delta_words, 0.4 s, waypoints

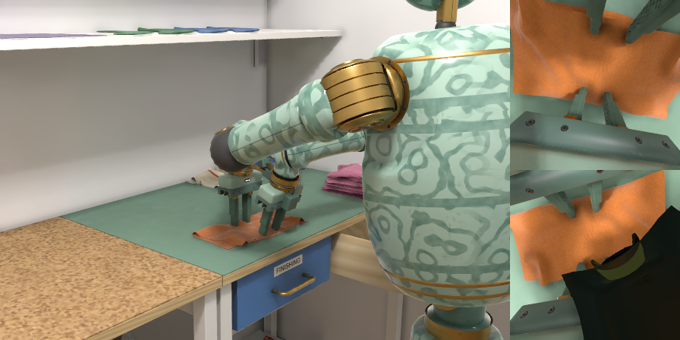R 37 495 1409, -23 94 23, 69 -1 72, 35. L -36 498 1480, 0 100 0, -69 0 -72, 31. Base. Camera 1312, 0 24 97, 100 0 0

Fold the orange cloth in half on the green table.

R down 2 away 1 tipaway 0 close 4 L down 4 near 1 tipaway 0 open 1 B500500500
